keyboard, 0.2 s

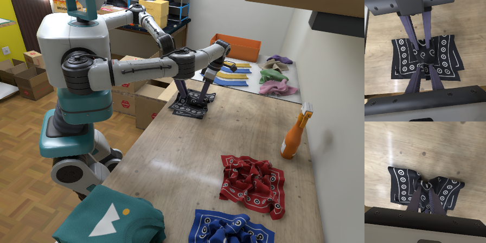R 144 566 1002, -19 98 5, -29 0 -96, 26. L 59 563 1028, 42 90 -12, -28 0 -96, 26. Base. Camera 1466, 5 58 81, 100 -9 0

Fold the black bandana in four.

R> a1 r13 L> d1 r12 w2
